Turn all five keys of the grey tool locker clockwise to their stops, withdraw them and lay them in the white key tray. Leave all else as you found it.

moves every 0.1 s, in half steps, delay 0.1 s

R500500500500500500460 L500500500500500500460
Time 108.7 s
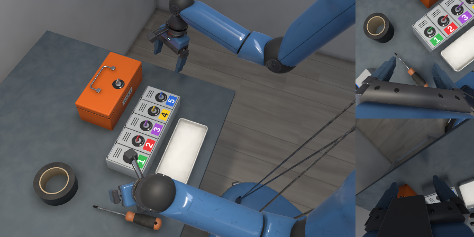C556 R499724458483599496570509429094e575669416 L477717339467587537592519535094e572675295

R496494502507482504460 L497492524489512498460
R490484505519456509460 L492482560470532494460
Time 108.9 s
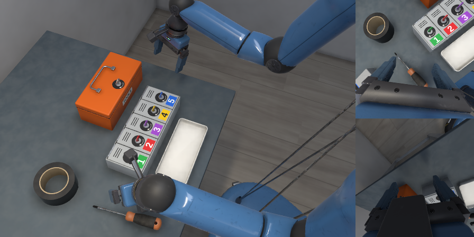C556 R499724458483599496571509431094e575669416 L477717339468588536592519534094e572675295

R485476508527436511500 L488484591456552490500
R482470511535426512500 L484494610451564483460
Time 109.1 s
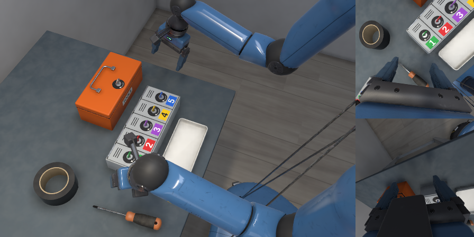C556 R498722458479598501583518448091e576670415 L475715348475593528596521517076e565674297

R482470511540422509460 L484508607454564477460
R483472509543422506460 L487520586459560477466
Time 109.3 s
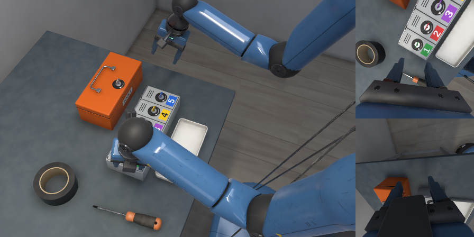C556 R495718460474596508593527477062e578670413 L473715360488598515598514489047e551672306

R486476506540428504466 L495522550474542482500
R490480505540434501500 L502514518491518492500
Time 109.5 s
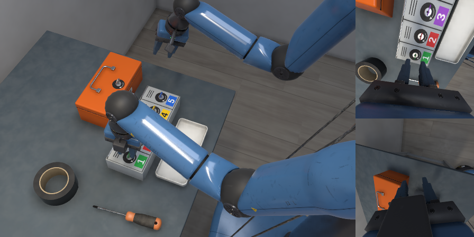C556 R494716461469594515595530509033e580671411 L472718369498600502594502467020e539666318

R496486502530454500500 L503506500
L501500496501500501500
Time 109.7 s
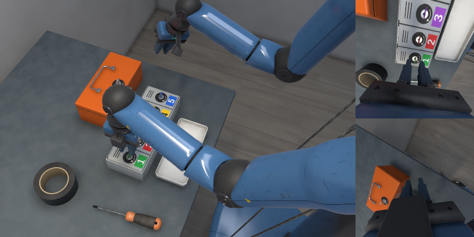C556 R493714461465591520590527535021e581672410 L472720370500600500593500463020e536663321

hold
R500502500500500500500
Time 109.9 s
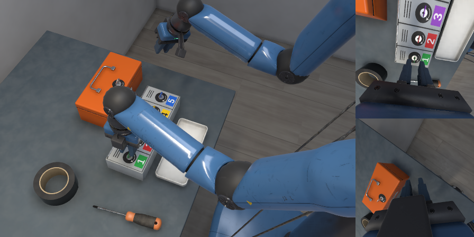C556 R493713461464591521588526539021e582672409 L473719369500600500593500463020e536664321

hold
hold
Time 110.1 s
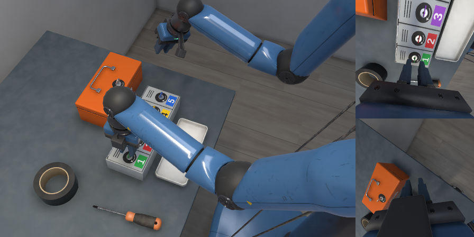C556 R493713461464591521588526539021e582672409 L472719369500600500593500463020e536664321

hold
hold
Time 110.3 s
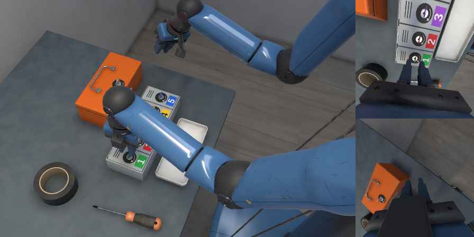C556 R492714461464591521588526539021e582672409 L472720369500600500593500463020e536664321

R501496499
hold
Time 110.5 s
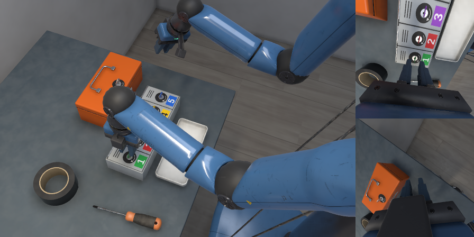C556 R493713461464591521588526539021e582672409 L472719369500600500593500463020e536664321

R500500500
hold
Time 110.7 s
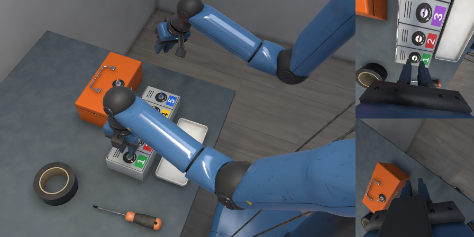C556 R493713461464591521588526539021e582672409 L472719369500600500593500463020e536664321

hold
L501516501
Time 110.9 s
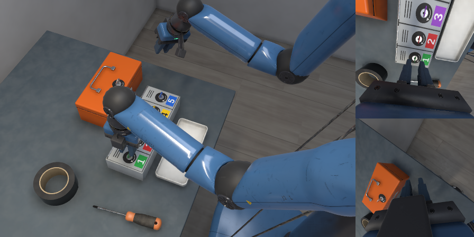C556 R493713461464591521588526539021e583672409 L472720369500600500593500463020e536664321

L501532501
L500538500
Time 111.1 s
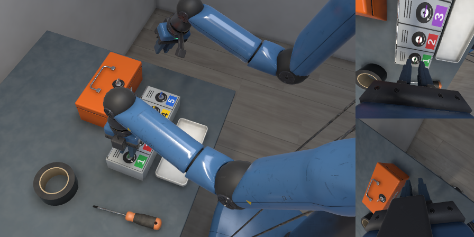C556 R493713461464591521588526539021e583672409 L472722369500600500593500463020e536664321

L500536500500500500480
L500522500
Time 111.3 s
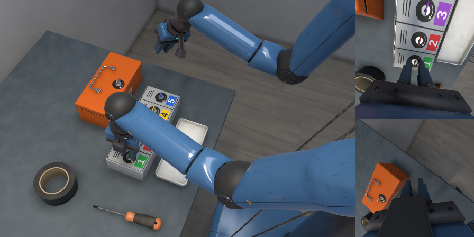C556 R493713461464591521588526539021e583672409 L472726369500600500593500463020e536663321

L500508500
hold
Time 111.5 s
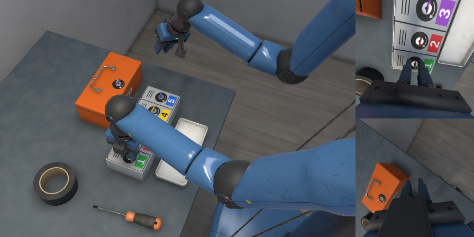C556 R493713461464591521588526539021e583672409 L472728369500600500593500463020e536663321

hold
hold
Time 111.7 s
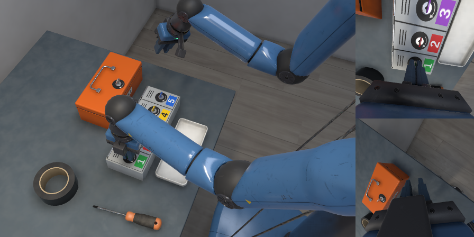C556 R493713461464591521588526539021e583672409 L472728369500600500593500463001e536663321

hold
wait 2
R500500500506486497500 L500500500500536500500
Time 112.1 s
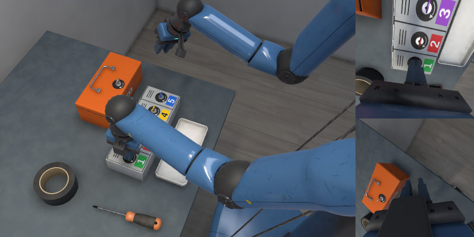C556 R493713461464591521588526539021e583672409 L472728369500600500593500463001e536663321

R500500500511472494500 L500500500500576500500
R500498500517460491500 L500500500500596500500
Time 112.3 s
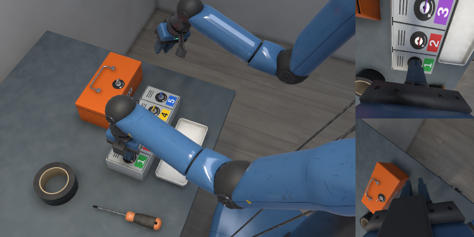C556 R493713461464591521587525543021e582672409 L472728369500600500589500454001e536663321

R500498500519450488500 L500500500500604500500
R501500499522446488500 L500500500500606500500
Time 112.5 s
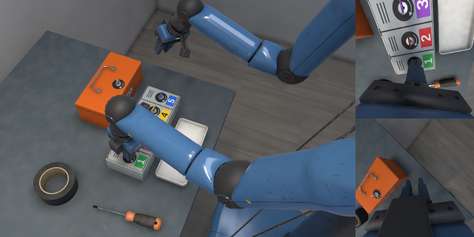C556 R493713461463591521582521553021e582672409 L472728369500600500574500432001e536663321

R500500500522446488500 L500500500500606500500
R500500500522448488500 L500500500500604500500
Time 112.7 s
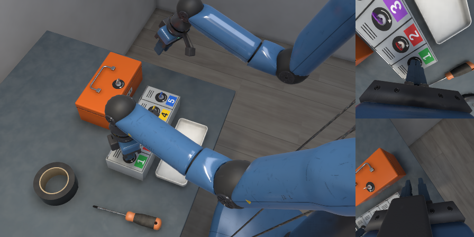C556 R493713461463591521567510573021e583672409 L472728369500600500532500405001e536663321

R500500500519448488500 L500500500500596500500
R501500499521446486500 L500500500500572500500
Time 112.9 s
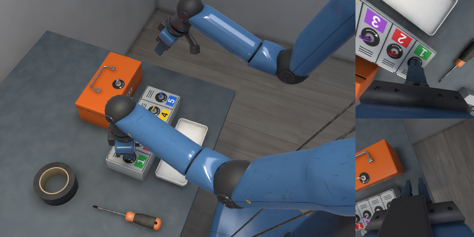C556 R493713461463591521555503583021e583672409 L472728369500600500503500400001e536663321

R500498500522446488500 L500498500500544500500
R500498500522448488500 L500488500
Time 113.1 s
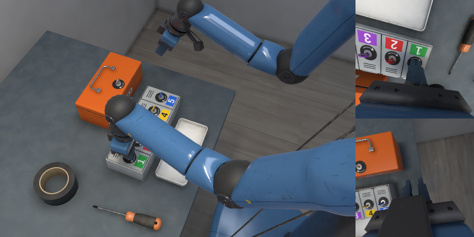C556 R493713461464591521533491594021e582672409 L472728369500600500465500406001e536663321

R500500500521450489500 L500474500501498501500
R501498499517456491500 L500454500
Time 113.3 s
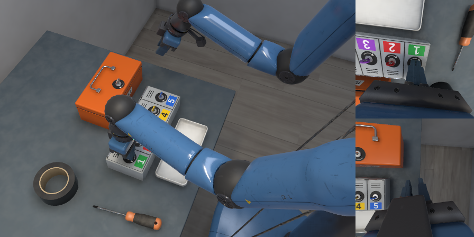C556 R493713461464591521513482598021e582672409 L472728369500600500457500410001e536663321

R504498498512466492500 L501442499500496500500
R503498500508480497500 L503460500500498500500
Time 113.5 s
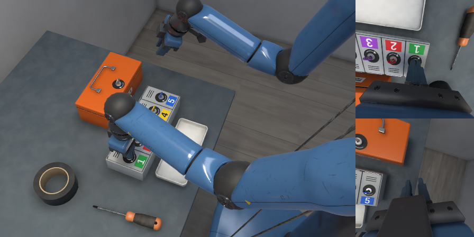C556 R492713461464591521495476597021e582672409 L472724369500600500459500409001e536664321

hold
hold
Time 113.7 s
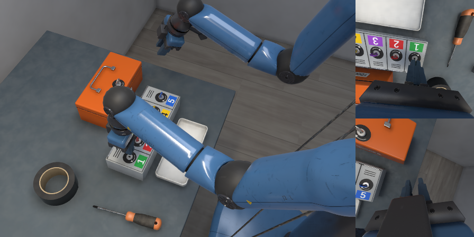C556 R493713461463591521486472595021e583672409 L473719369500600500460500408001e536663321

hold
R500500500
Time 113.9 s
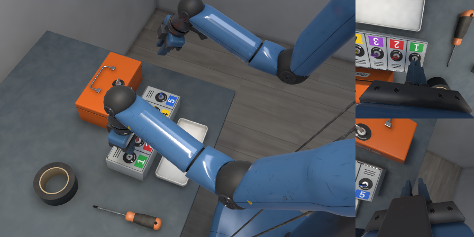C556 R493713461463591521486472595021e583672409 L473719369500600500460500408001e536664321

R501498499
R502498486501492493500 L517498496503484503500
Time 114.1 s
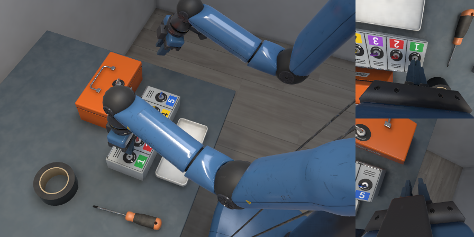C556 R492713461463591521486472595021e583672409 L472720369500600500460500408001e536664321

R502498464503476484500 L542496492508454510500
R503496443505460477500 L566500490512428514500
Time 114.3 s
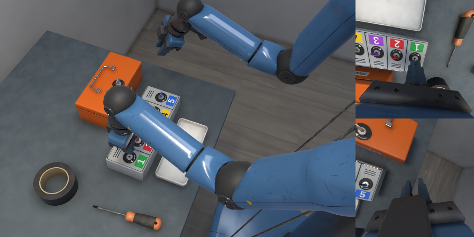C556 R493713460465591520483472595021e582672409 L474719369499600501464500407001e538664320

R503496425504450471500 L583502489518412516500
R504498418503446470500 L589510488523404516500
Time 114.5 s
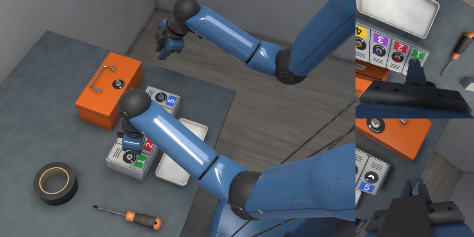C556 R493713454470594517467473590021e581672408 L480719368493600504490503401001e546669315

R504502418499446472500 L586524494527402511500
R503508422497448473500 L574540499532406510500
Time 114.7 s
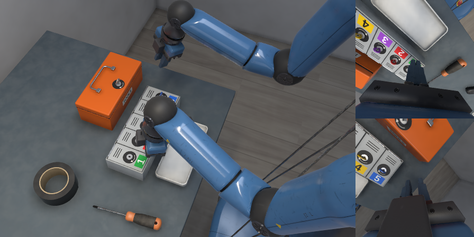C556 R493713445477597513446476581021e579671407 L490720367484598509526512404001e557673308

R502512426495448476500 L555556501533410508500
R501516433493450478500 L538562499536416505500
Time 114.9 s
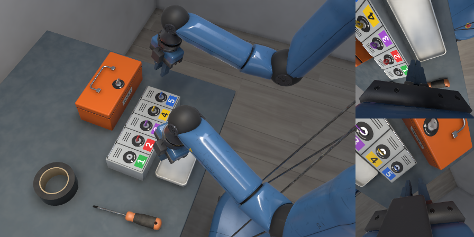C556 R494714436485599509429483569021e577671406 L499724367477596513557524421001e566674300

R502522448492452479500 L521556500531432504500
R501522466492458485500 L510546498523452502500
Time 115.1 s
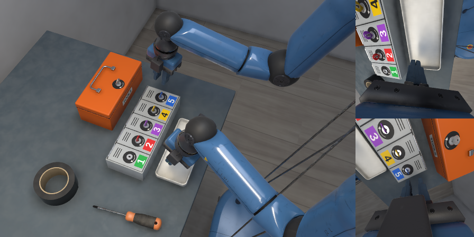C556 R494715429493600504416492554021e574670406 L503731367469594517577535447001e571675295

R501516484495478490500 L503530500513476501500
R500510497498494496500 L500516500
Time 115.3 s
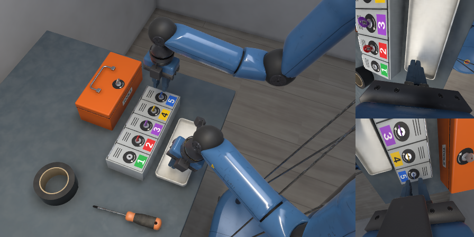C556 R494718425499600501408498539021e572670406 L504736367465592519585539466001e573674293

R500504500
hold
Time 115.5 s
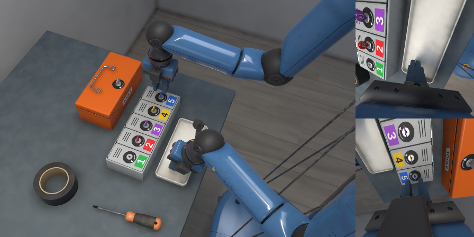C556 R494719424501600500407501537021e571669406 L504738367464591519586540469001e573674292

hold
L501500499500500500519
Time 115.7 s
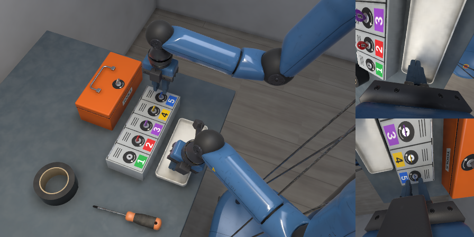C556 R494719424501600500407500537021e571669406 L504738367464591519586540469001e573674292

hold
hold
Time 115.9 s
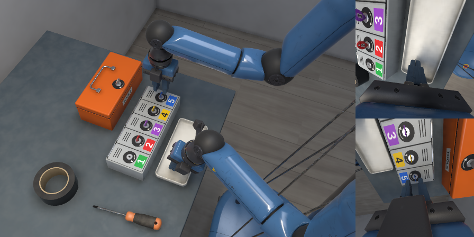C556 R494719424500600500407500537021e571669406 L504738367464591519586540469001e573674292

hold
hold
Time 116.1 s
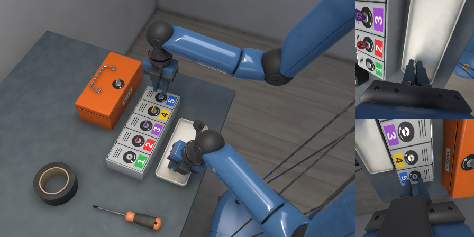C556 R494719424500600500407500537021e571669406 L504738367464591519586540469016e573674292

hold
L500498500500500500480
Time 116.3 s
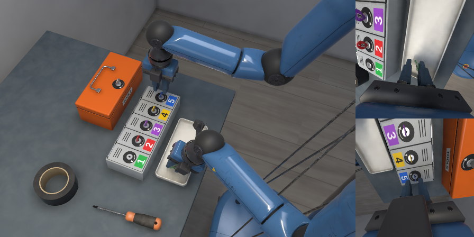C556 R494719424500600500407500537021e571669406 L504738367464591519586540469020e573674292

R500506500 L504480498
R501514501 L510454492499500501540
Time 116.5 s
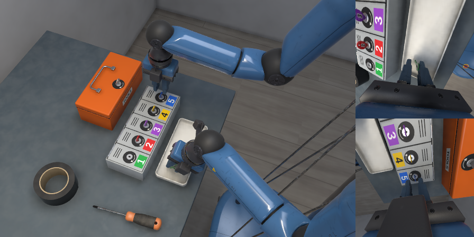C556 R494720424500600500407500537021e571669406 L504738367464591519586540469020e573674292

R501518501 L509432473
R501520501 L500420449499500501500
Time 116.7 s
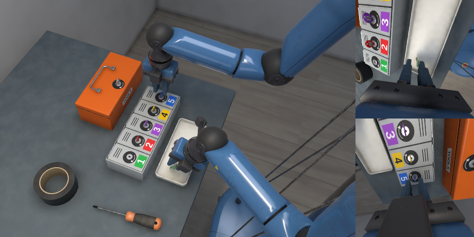C556 R494722424501600500407500537021e571669406 L505732365464591519586541469015e574674291

R500520500 L489428426499500501500
R501518499 L478448408497500503500
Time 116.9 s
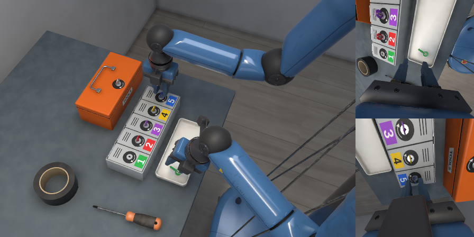C556 R494724424501600500407501537021e572669406 L505723359463591519586541469043e577674287

R499518499 L472466397
R500520500500500500480 L469476394497500503500
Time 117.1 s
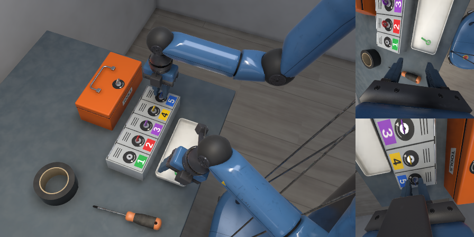C556 R494726424500600500407500537021e572670406 L503718348463591518585541468060e582673284

R500514500 L471484401
R500508500 L474492412497498503500
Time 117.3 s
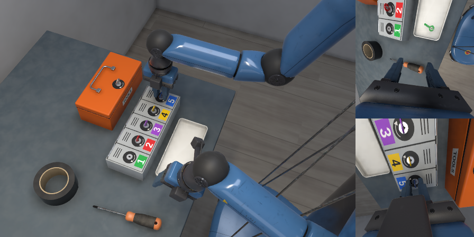C556 R494728424501600500407501537018e572669406 L499715337462591518585542468060e587672283

L483496441
hold
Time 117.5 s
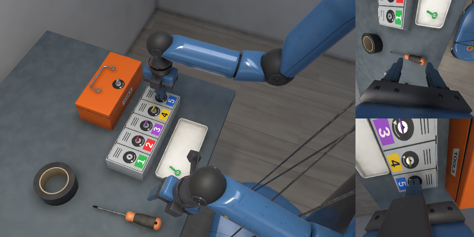C556 R494729424500600500407500537002e572669406 L497715328461591518585542468060e591672285

L498500496
hold
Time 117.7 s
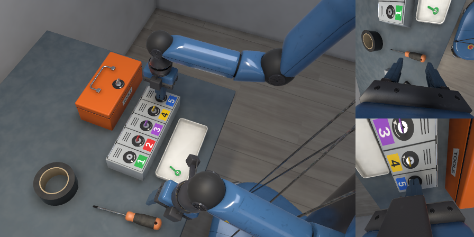C556 R494729424500600500407500537001e572669406 L497715327461591517585542468060e592671286

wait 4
L499500501
hold
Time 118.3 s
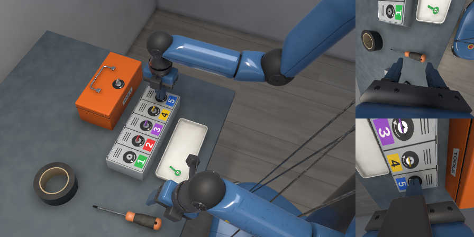C556 R494729424500600500407500537001e572669406 L497715327461591517585542468060e592671286

hold
R501500501500536500500
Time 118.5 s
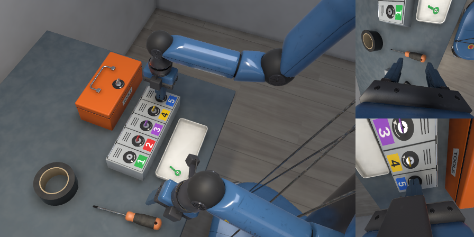C556 R494729424500600500407500537001e572669406 L496715327461591517585542468060e592672286

R501500501500574500500
R501500501500596500500
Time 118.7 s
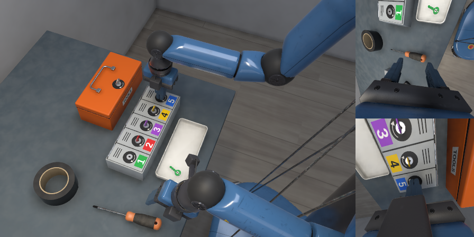C556 R494729424500600500411500547001e572670406 L496715327461591517585542468060e592672286

R500500500500604500500
R500500500500606500500 L500500500
